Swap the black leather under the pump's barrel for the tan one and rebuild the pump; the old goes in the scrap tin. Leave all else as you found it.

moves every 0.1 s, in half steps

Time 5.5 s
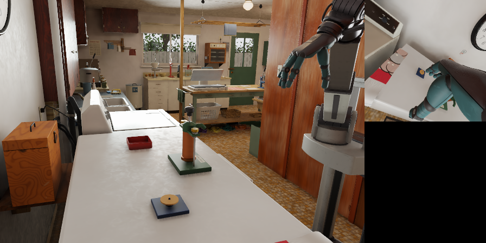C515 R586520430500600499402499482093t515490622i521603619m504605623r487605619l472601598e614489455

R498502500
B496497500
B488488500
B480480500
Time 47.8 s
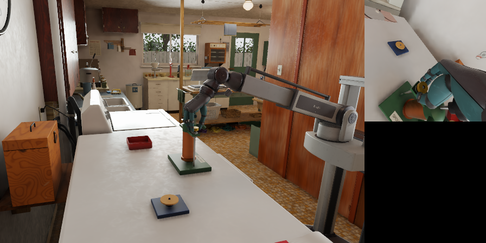C515 R515573504496600507417500444026t515524622i524565623m506565623r491531579l481532571e552536527

Rt501517495i499495499m500495498r500499496l502499497
Rt502522493i499493498m499494497l502499496
R498500502t502519494i499492498m499492497r500499496l502499496
R496498500i499491498r500499496l502500496
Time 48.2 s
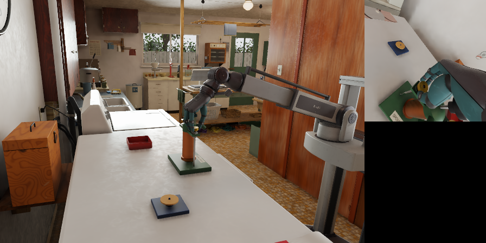C515 R515573505496600507417500444022t515528621i524565623m506565622r492530575l483531567e552536527

R496496500r500499496l502499496
R496496500i498491498r500499496l501499496
R496496502r500499496l501499496
hold
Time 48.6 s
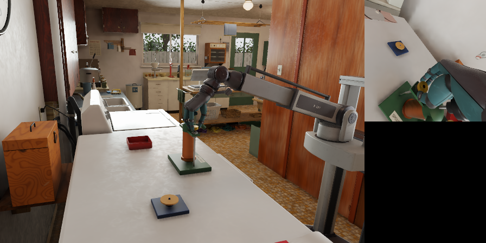C515 R515571505496600507417500444022t515528622i524565623m506565622r492529570l484530561e552535527

Rr500499496l500500498
hold
Rr500499496l500501499
hold
R496498500r500500497l501501499
R496484500
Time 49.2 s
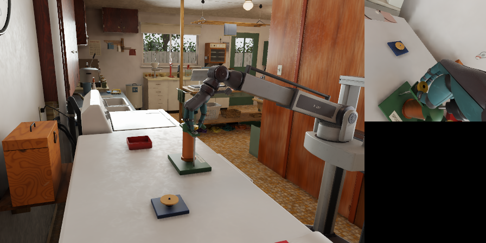C515 R515571504496600507417501444022t515528622i524565623m506565622r492528566l483531558e552534527

R498472498
R496472480r500500497l500500499
R496484458
R495516440
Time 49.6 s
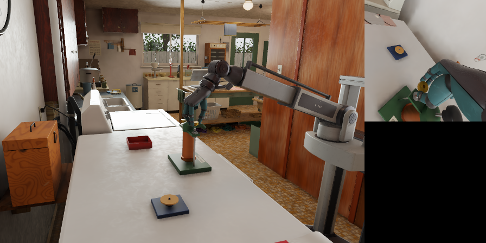C515 R515566500496600507417501444022t515528622i524565623m506565622r492528565l483531557e551530523

R494552434
R493580444
R492594459
R493602468
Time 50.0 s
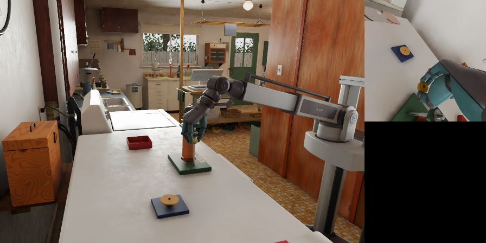C515 R514583487496600507417501444022t515528622i524565623m506565622r492528564l483531556e550542512

R494606472
R496606472
R497602470
R498596472
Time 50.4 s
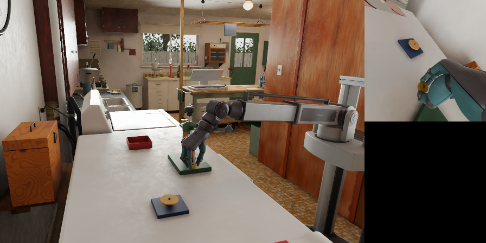C515 R513605481496600507417501444022t515528622i524565623m506565622r492528564l483531556e550561507

R498586478
R499564488
R500540496
R498518500
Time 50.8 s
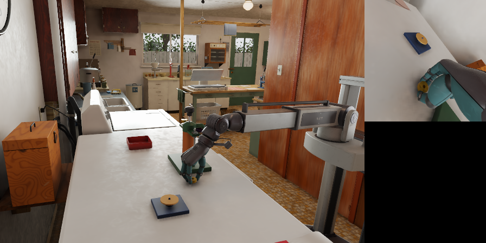C515 R513616478496600507417501444022t515528622i524565623m506565622r492528564l483531556e551573504

hold
R498504500
hold
Rt501513496i499493498m500494497r500501499
R498504500500498500500t500504499i500498499m500498499r500500499
Rt500499500i500501500m500501500r500499500
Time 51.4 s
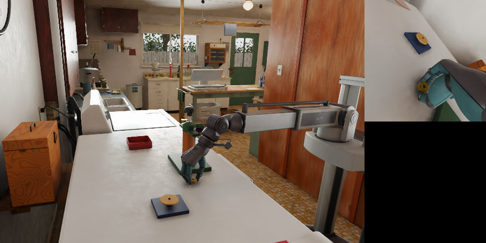C515 R513616478496600507417500444022t515528622i524565623m506565622r492528564l483531556e551574504

Rr500499500
Rt500499500i500501500m500501500
Rt500499500i500501500m500501500
R496500502t500497500i500504500m500503500
R496482502t501493500i500509500m500507500r500500503l500500503
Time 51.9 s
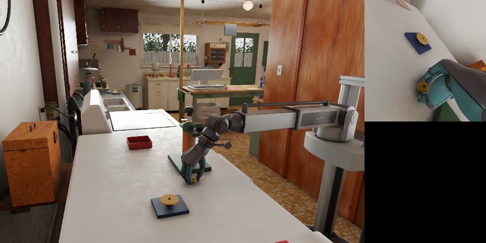C515 R513616478496600507417500444027t515525622i524567623m506568622r493527565l483531556e551574504

R498458502t501497500i500505500m500503500l500499505
R499432508500502500500t500497500i500504500m500504500r499502507l500500508
R499412514500506498500i500502500m501503500l500500505
R498404524500510498500r499501504l499502508
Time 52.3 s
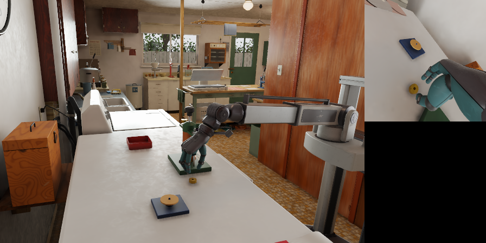C515 R513602480496600507416500445038t515521622i524573623m506573623r492529571l483530563e551562505

R499400534498512500500r499502505
R498400542498512500500r500502505
R496404547500512498500r500501502
R494406549500512498500r500501502l500501502
